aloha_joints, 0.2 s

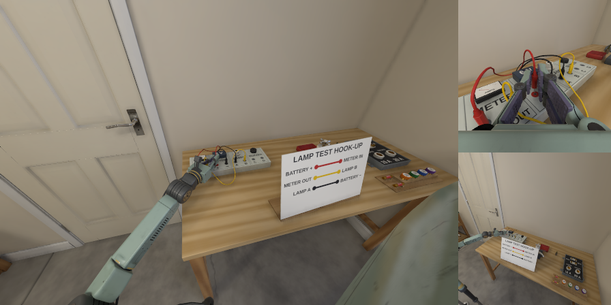R joints -49 57 88 117 131 21 -11, 759 -306 91, 51 -86 -9, -86 -51 0, 11. Torso joints 609. Base. Head -33 36. Camera 229 -48 554, 68 -44 -59, -54 -84 0
[-0.854, 0.996, 1.539, 2.046, 2.282, 0.372, -0.195, 0.09, 0.609, 0.000, 0.000, 0.000, -0.575, 0.628]

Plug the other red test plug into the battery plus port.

[-0.854, 0.996, 1.540, 2.046, 2.282, 0.371, -0.196, 0.00, 0.609, 0.000, 0.000, 0.000, -0.574, 0.628]
